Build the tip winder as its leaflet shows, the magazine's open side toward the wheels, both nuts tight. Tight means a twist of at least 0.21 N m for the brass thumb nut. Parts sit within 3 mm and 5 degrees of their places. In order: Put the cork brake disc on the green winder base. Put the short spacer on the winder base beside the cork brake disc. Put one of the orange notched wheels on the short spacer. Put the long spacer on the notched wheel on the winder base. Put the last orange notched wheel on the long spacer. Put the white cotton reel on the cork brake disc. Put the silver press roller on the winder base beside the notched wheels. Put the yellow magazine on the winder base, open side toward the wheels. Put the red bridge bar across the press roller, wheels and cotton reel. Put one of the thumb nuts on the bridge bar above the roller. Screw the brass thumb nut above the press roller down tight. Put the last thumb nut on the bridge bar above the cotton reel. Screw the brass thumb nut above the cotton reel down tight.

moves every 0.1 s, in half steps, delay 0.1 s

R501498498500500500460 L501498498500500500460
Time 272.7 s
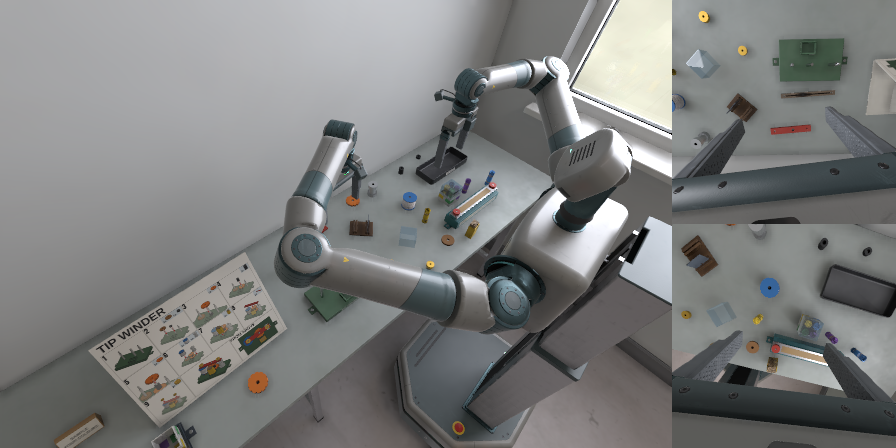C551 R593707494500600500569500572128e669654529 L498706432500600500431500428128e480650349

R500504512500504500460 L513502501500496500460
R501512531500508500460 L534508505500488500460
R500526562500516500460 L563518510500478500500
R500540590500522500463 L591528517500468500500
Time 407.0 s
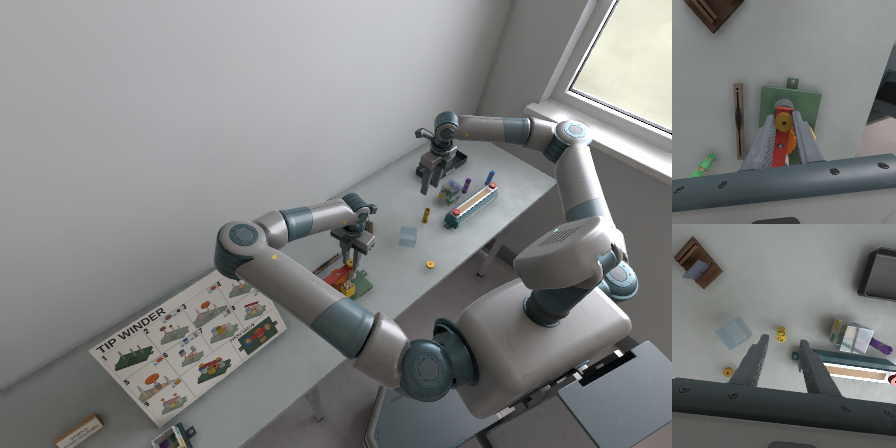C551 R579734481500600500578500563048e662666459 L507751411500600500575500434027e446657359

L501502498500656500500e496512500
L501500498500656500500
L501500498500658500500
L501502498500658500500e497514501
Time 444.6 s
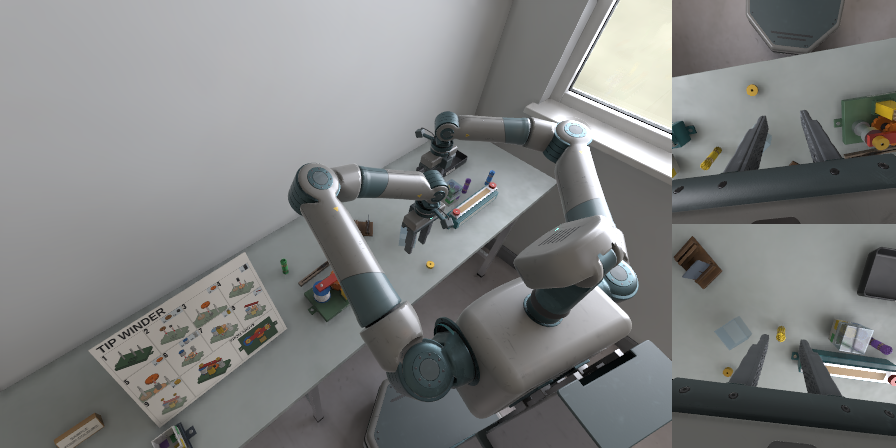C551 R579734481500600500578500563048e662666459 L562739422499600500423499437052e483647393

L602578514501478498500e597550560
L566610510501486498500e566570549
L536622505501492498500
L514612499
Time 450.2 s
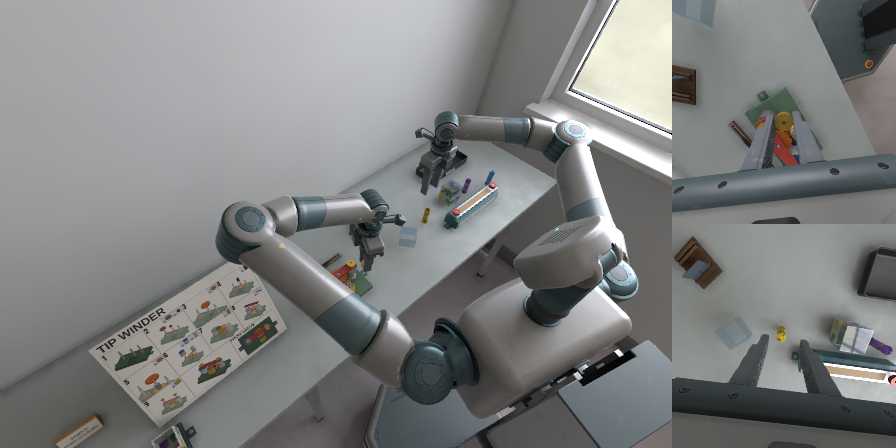C551 R579734481500600500578500563048e662666459 L516739402500600500530500405027e450642356

L394498461499448502500
L394498461499448502500e452522397
L395498462499448502500e459522401
L402500463499450502500
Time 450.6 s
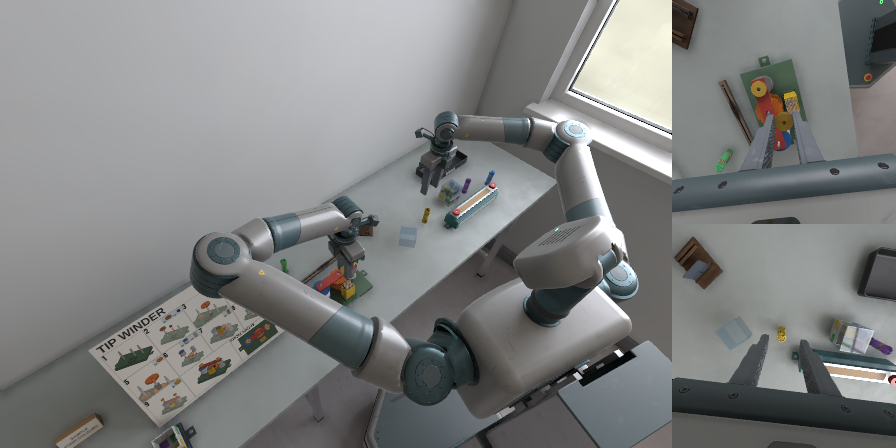C551 R579734481500600500578500563048e662666459 L500739396500600500555500416027e441645340

L411502466499454502500e465538416
L431508472499464502500e469548437
L449516480500474500500
L470514488
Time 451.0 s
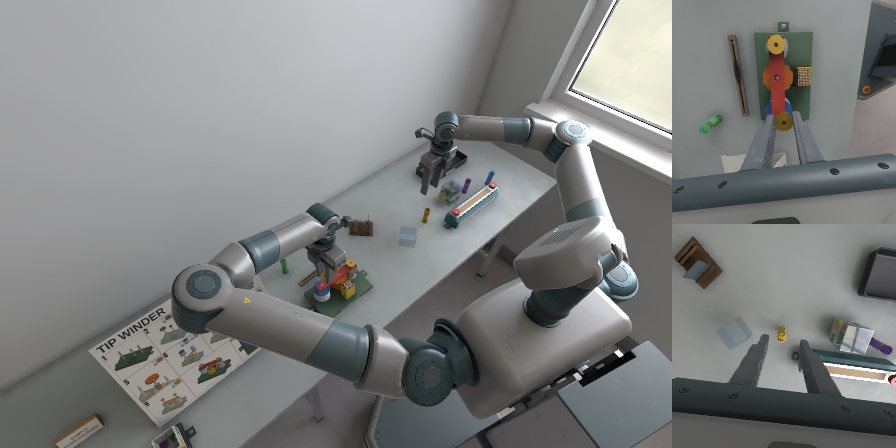C551 R579734480500600500578500563048e662666459 L485739391500600500574499433027e435650326

hold
hold
hold
hold
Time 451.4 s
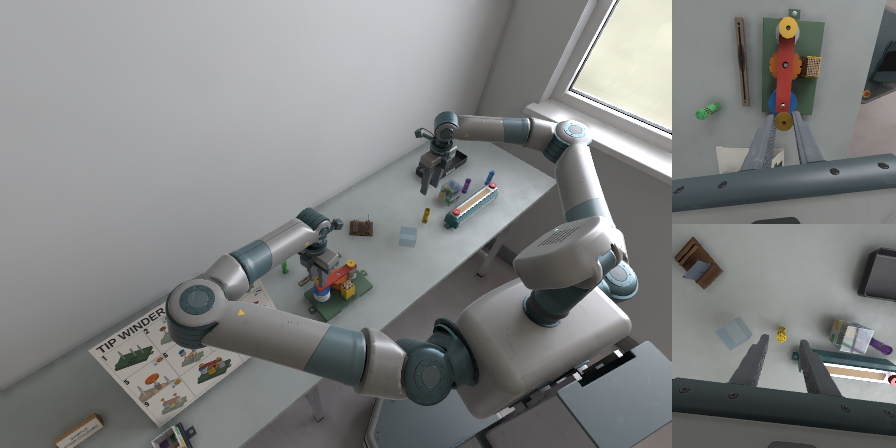C551 R579734481500600500578500563048e662666459 L481741390501600500578499437027e434654322

hold
hold
hold
hold
L504498500
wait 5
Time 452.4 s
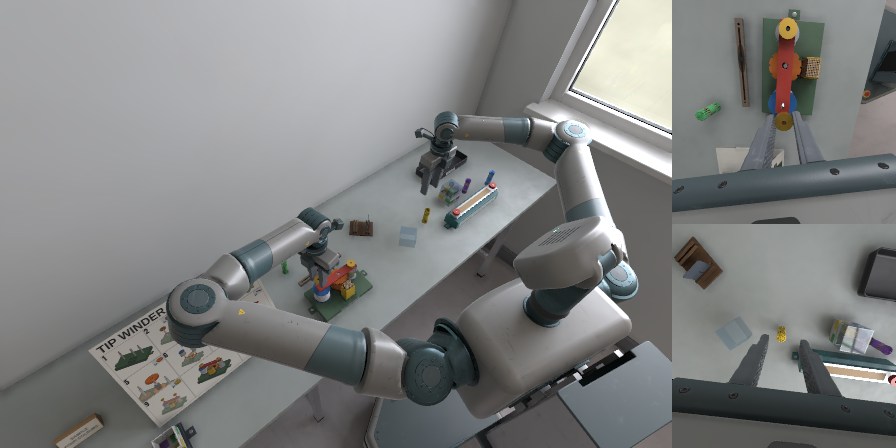C551 R579734481500600500578500563048e662666459 L482741390501600500578499437027e434654322

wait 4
L507500504
L511504509
L512510511
L511516509
L508522507
